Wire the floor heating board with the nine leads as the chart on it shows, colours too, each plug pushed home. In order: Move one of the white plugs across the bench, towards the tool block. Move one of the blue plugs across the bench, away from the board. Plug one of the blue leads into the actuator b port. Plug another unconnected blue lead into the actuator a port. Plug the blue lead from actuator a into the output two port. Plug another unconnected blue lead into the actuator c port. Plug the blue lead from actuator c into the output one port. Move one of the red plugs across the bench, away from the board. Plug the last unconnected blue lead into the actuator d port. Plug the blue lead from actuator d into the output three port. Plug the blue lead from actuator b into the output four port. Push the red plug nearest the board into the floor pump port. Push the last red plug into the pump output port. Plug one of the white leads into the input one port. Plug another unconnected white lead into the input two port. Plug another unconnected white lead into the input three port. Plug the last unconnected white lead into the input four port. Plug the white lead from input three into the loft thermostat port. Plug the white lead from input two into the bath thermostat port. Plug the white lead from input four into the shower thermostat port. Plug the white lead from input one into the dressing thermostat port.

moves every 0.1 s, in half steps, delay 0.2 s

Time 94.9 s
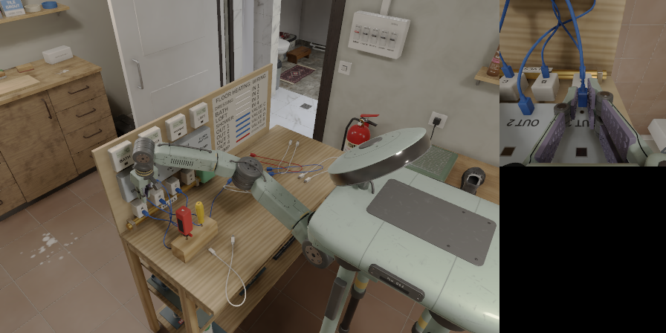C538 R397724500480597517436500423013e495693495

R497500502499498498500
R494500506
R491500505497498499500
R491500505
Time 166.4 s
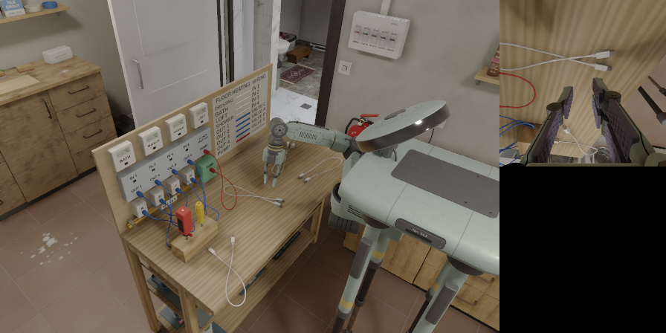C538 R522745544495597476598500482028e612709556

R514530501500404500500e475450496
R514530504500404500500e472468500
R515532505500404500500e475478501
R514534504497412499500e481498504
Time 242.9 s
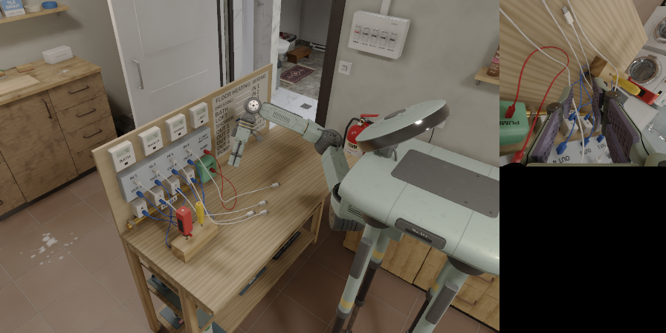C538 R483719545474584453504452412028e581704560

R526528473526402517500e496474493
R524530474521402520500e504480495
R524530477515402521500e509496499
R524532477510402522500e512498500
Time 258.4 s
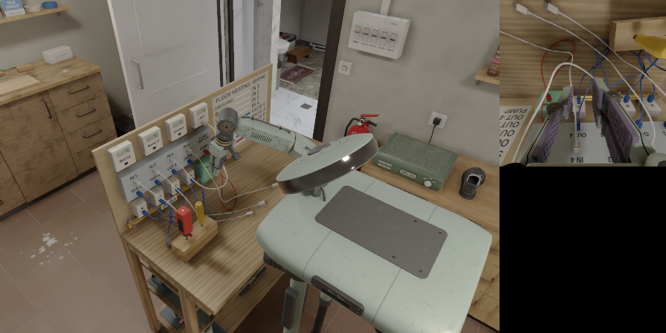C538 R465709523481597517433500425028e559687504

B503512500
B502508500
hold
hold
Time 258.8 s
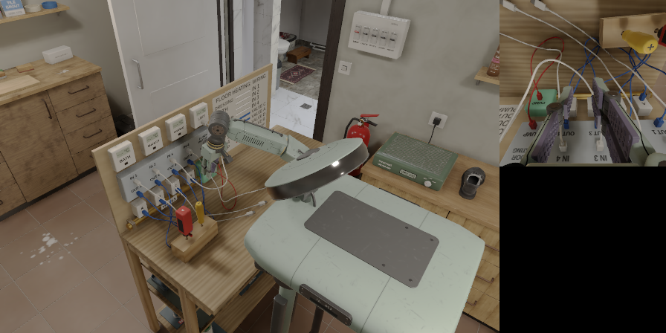C538 R459709519481597517433500425028e552687500

R504504500500502500500
R521520500500514500500
R541540499500532500500
R559562502500554500500
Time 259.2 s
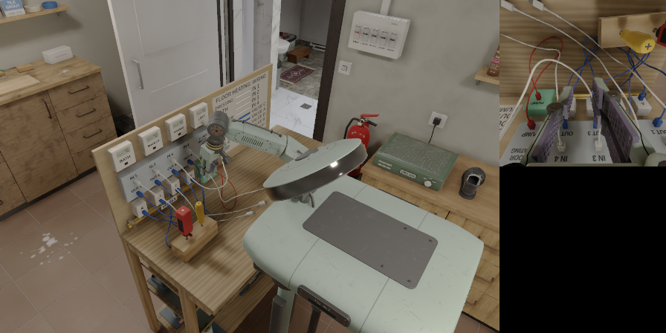C538 R459710518481597517432500427028e554688499

R570578505500574500500e559500463
R577586509500592500500e555490459
R578582515500600500500e539484463
R575576526500602500500e525492476
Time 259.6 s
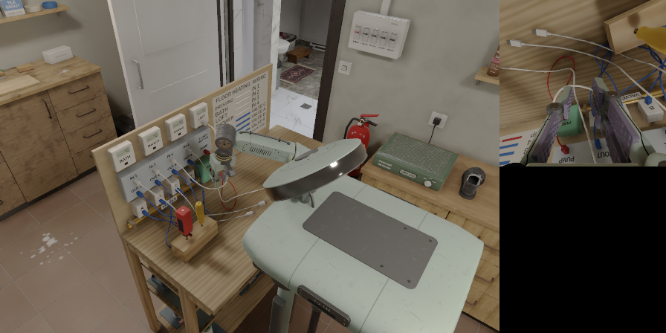C538 R473725519491597524406500466028e566689492

R576570535500604500500e517520497
R576564546498604501500
R579562556500602500500
R579562556499594498500
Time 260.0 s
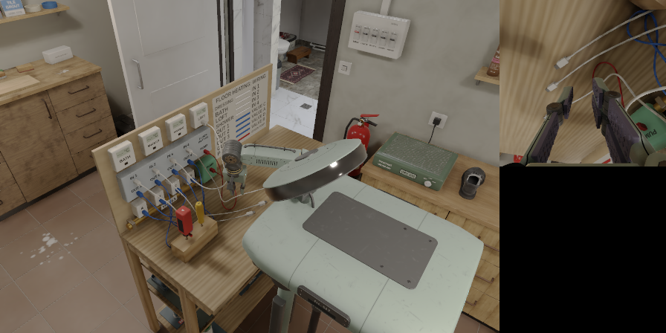C538 R487740524509597525406500534028e570690489

R570562549500580500500e507514500
R553556536502558499500
R534544519502534499500
R517526509502516499500
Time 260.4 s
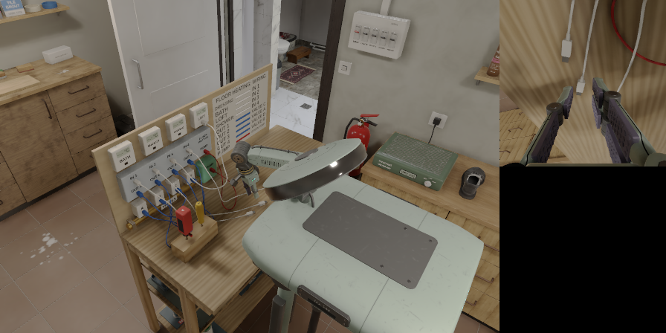C538 R504754536522597512451500587028e572694489

hold
hold
hold
hold
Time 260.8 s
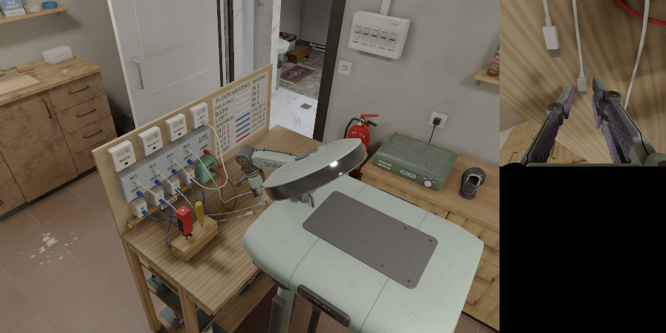C538 R509761539525597509466500594028e573696490

hold
R502522499500496500500
R503542498500492500500
R502540499
R500528500
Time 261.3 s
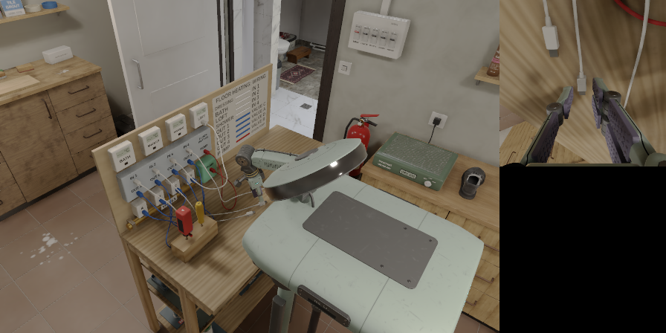C538 R509764539524596510463500593028e574698490

R500516500
R500510500501498502473
hold
hold
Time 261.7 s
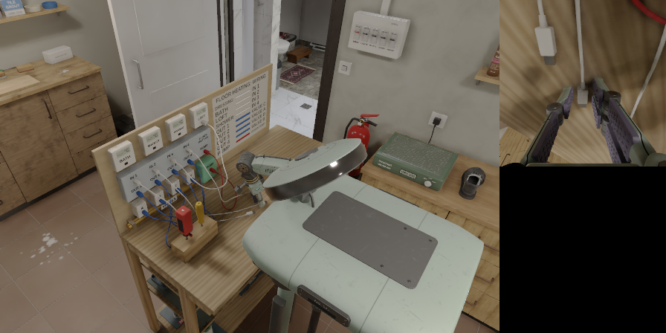C538 R509769539524596510462500592028e574701491

hold
hold
hold
R500496500e497492499
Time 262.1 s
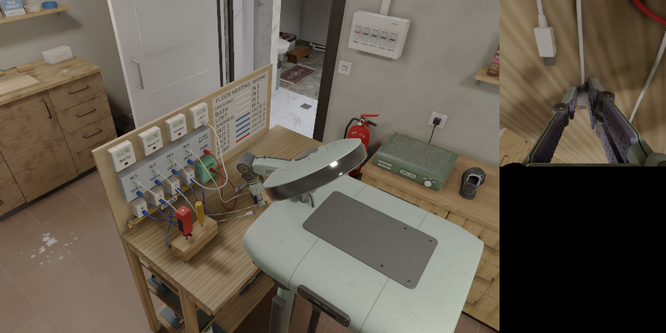C538 R509770539524597511461499592016e574701490

R499472498e495480496
R496444498500498500500e495468491
R485418495499482498500
R469400490497462499500
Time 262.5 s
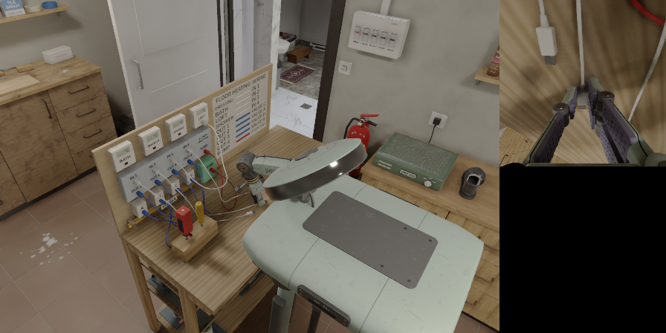C538 R509767539524597511461499592016e574699490

R452396486500446500500
R440398484500434500500e479466500
R428406484499426498500e472468507
R419412485500418500500e467478515
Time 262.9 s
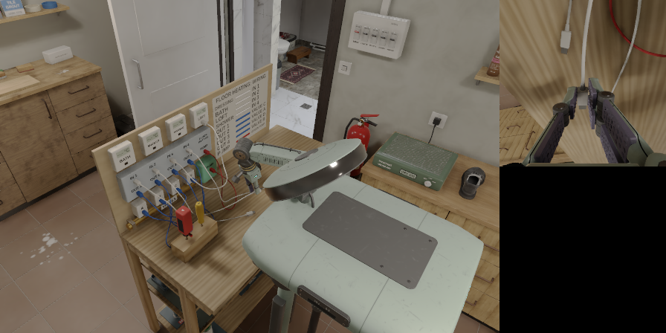C538 R503746536520597516439499579015e572691488

R410420485500414500500e461490525
R403426485500414500500e454496532
R396432484500412500500e444498535
R395440483500416500500e438500536
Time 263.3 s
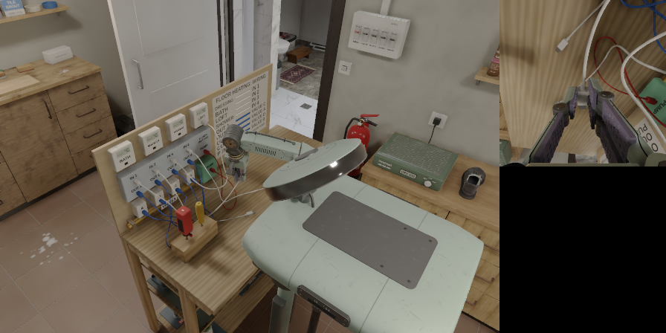C538 R486727533508597525405500530015e565686491

R391444480500420500500e429498537
R391450480501428502500e422496534
R392454477501436502500e415494529
R392458473500448500500e408488521
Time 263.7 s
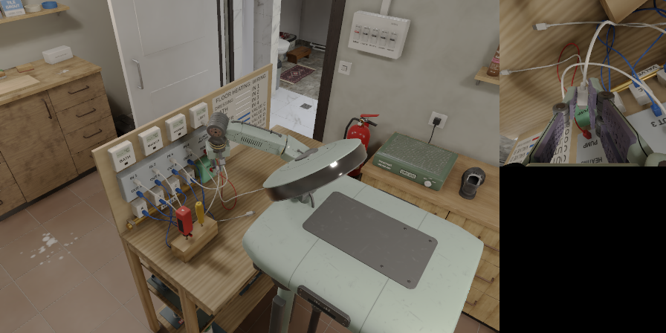C538 R463713529492597524405501467016e551685499

R392462470500472500500e405476511
R390462467501490502500e399468501
R394464462e402468490
R395464455e400470484
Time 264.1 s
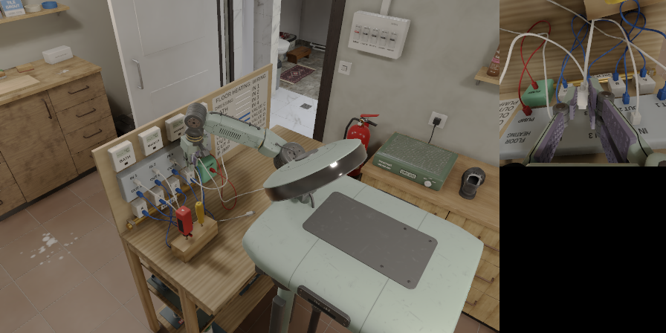C538 R435702522484597519425500434016e524680503

R397464447501500502500e392486486
R400464440e391492480
R408466438e400484468
R416466435e411478459
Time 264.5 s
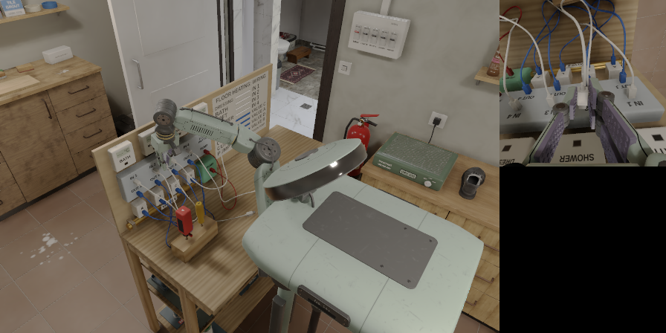C538 R415695513483597519425500434016e506676501

R433478453e433484465
R451490475
R474498492
hold
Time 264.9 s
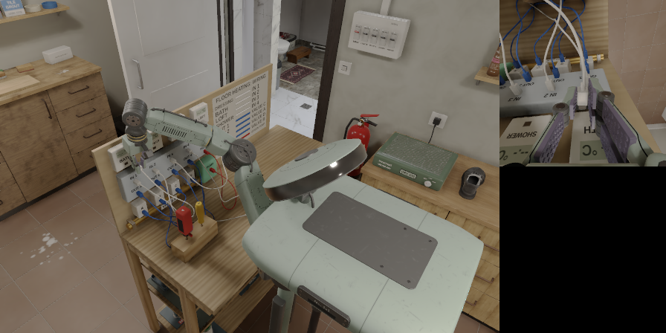C538 R396688499484597519425500434016e484672491

hold
hold
R499502503
R496500505499500498500
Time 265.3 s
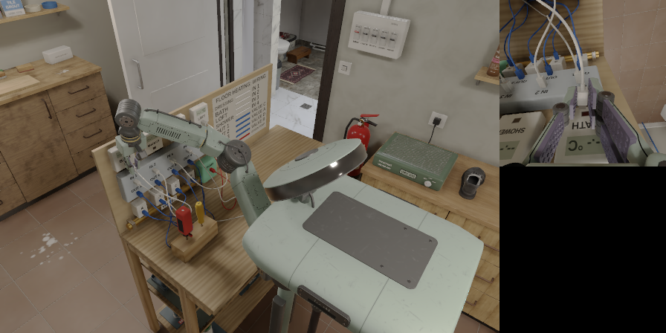C538 R394688498483597519425500434016e484672491

R492500507497498499500
R491500505497498499500
R492500507499498498500
R492500507
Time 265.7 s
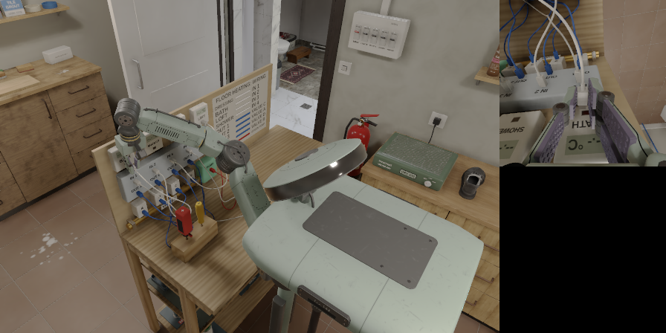C538 R393688499483597518425500434016e482673491

R492500507
R493500504
R495500503
R496500500
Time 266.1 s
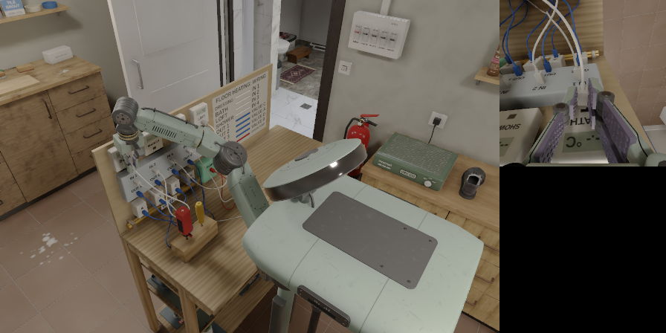C538 R391688501484597518426500433016e480673490

hold
R497500499
R498500501500496500500
R500500504500486500500
